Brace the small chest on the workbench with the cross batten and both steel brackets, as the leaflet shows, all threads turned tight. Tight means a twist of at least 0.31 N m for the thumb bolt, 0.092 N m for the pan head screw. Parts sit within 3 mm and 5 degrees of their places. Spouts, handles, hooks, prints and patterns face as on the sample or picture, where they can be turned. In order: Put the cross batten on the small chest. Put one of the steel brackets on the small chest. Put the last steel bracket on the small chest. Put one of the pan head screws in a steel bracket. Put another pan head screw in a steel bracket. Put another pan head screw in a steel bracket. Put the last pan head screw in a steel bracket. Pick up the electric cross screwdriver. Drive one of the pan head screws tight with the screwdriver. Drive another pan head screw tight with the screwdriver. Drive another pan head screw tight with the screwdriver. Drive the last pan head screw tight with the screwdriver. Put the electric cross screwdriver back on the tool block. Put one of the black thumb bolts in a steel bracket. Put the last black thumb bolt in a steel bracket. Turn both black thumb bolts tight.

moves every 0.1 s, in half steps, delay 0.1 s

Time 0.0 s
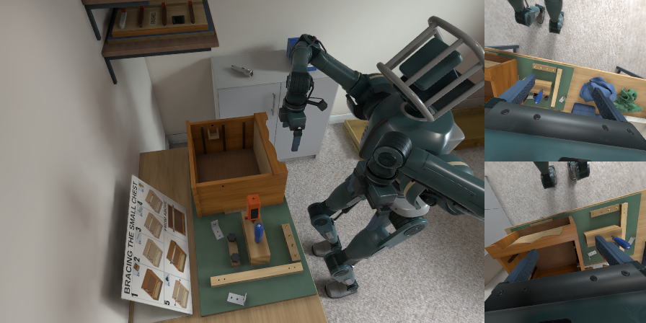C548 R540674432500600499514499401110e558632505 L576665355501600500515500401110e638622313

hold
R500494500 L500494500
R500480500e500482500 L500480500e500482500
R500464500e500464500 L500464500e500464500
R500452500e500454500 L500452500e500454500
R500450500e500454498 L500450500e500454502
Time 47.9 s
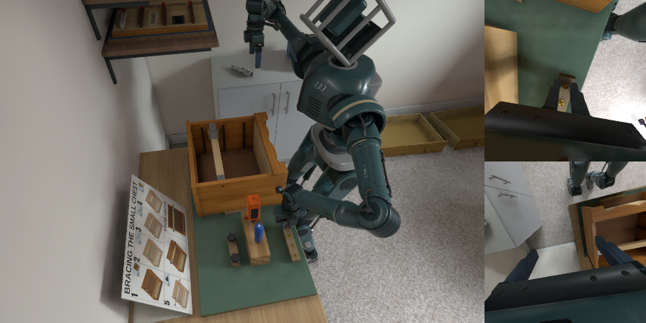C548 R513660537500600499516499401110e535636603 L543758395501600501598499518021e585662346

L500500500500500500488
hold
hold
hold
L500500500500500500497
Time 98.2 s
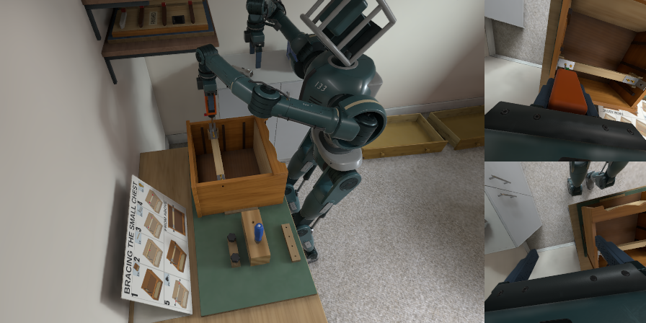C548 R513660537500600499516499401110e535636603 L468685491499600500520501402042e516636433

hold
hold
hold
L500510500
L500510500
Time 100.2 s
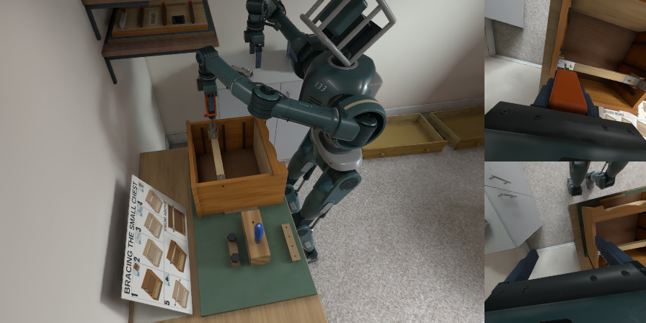C548 R513660537500600499516499401110e535636603 L468686491499600500520501402042e515637433

hold
L500510500
L500510500
hold
L498510500
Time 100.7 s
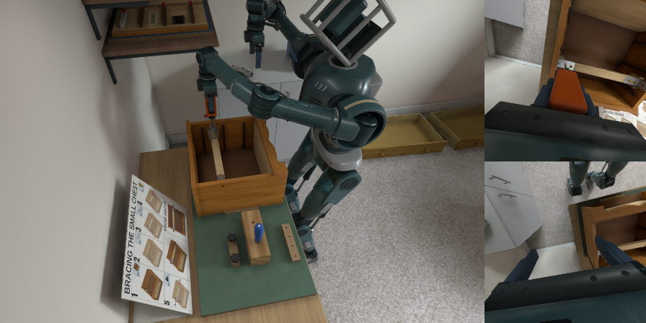C548 R513660537500600499516499401110e535636603 L468686491499600500520501402042e515637433

hold
L500510500
hold
hold
hold
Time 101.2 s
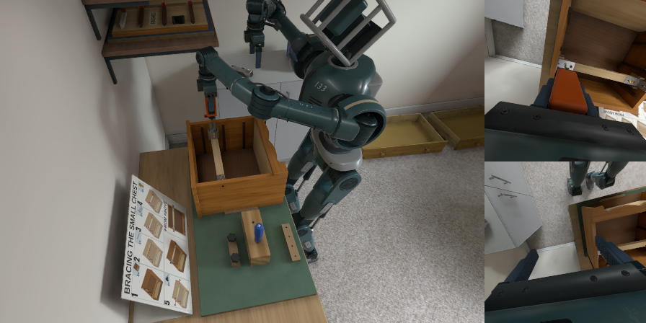C548 R513660537500600499516499401110e535636603 L468687491499600500520501402042e515637433

hold
hold
L500508500500502500500
hold
hold
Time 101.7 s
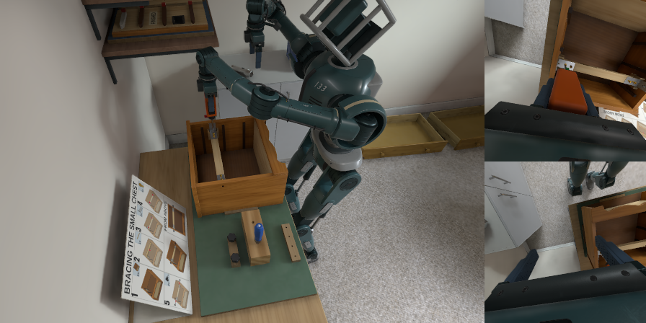C548 R513660537500600499516499401110e535636603 L468687491499600501520501402042e515637433

hold
hold
hold
hold
hold
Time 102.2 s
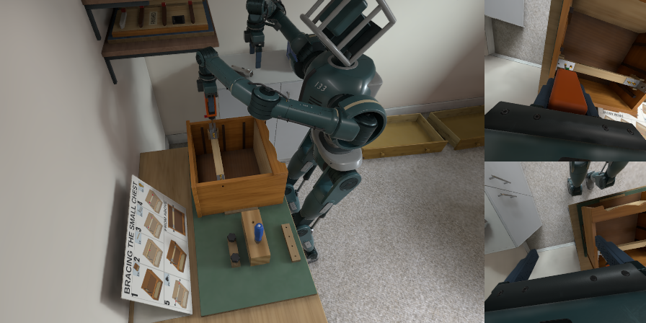C548 R513660537500600499516499401110e535636603 L468687491499600501522501402042e515637433

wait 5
L500502500500502500500
L500498500500498500500
L500496500500490500500
L502496500500482500500
L502496500500478500500
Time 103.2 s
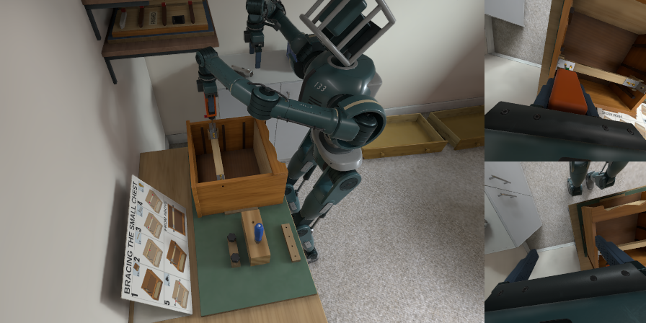C548 R513660537501600499516499401110e535636603 L468687491499600501524501403042e515637432

L500494500500478500500
L500482500
L500470500500500500500
L501470492500512500500
L502480484500520500500
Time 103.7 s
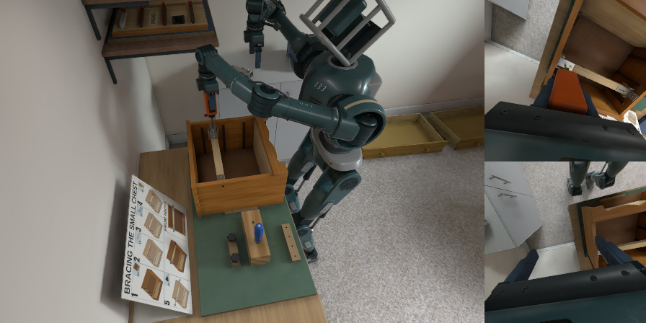C548 R513660537500600499516499401110e535636603 L468684491499600500536501407042e516636433

L503494476500522500500
L505502476500522500500
L504514484498514500500
L502520496498506500500
L500520500
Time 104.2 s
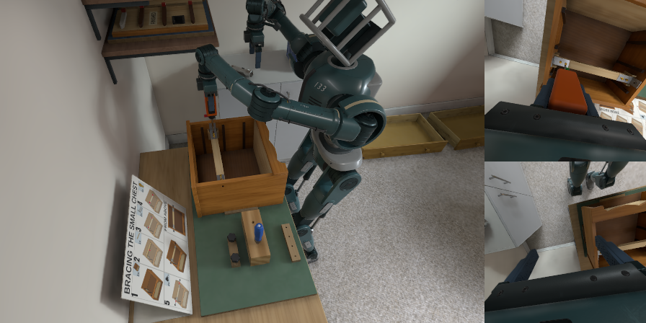C548 R513660537500600499516499401110e535636603 L468683486499600500520501402042e515635428

L500512500
hold
L500510500500500500500
hold
L500512500
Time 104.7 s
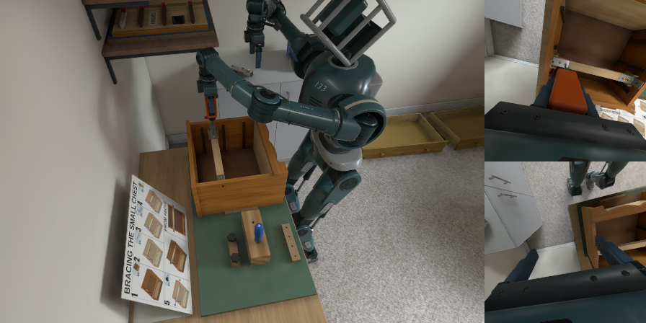C548 R513660537500600499516499401110e535636603 L469685486499600500519501402042e515636427

hold
hold
hold
L498512500
hold
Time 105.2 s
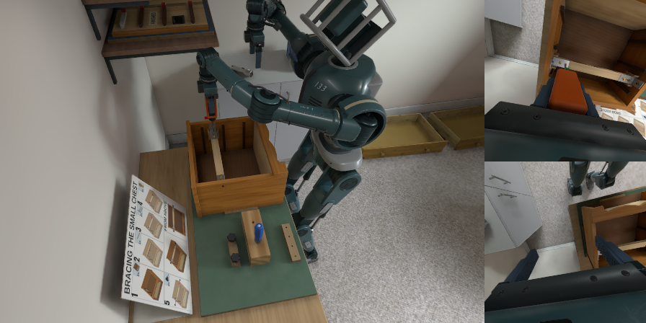C548 R513660537500600499516499401110e535636603 L469685486498600500519501402042e515636427

hold
hold
hold
L500510500
hold
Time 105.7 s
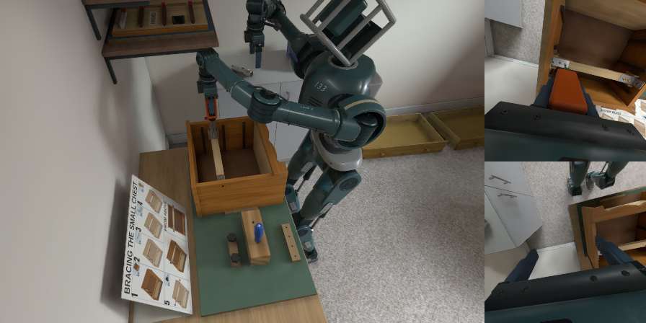C548 R513660537500600499516499401110e535636603 L468685486499600500519501402042e515637427

L498510500
L498510500
hold
L500510500
hold
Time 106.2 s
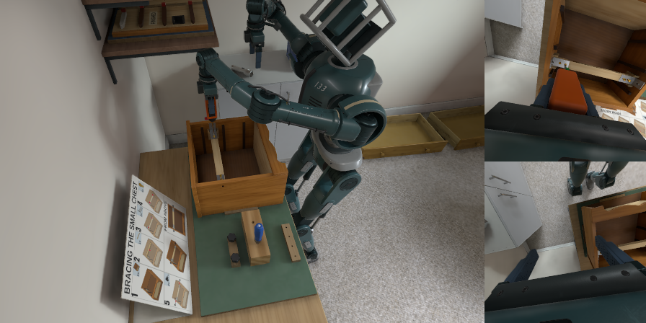C548 R513660537500600499516499401110e535636603 L468686486499600500519501402042e515637427

L500510500
L498510500
hold
L498510500
L500510500
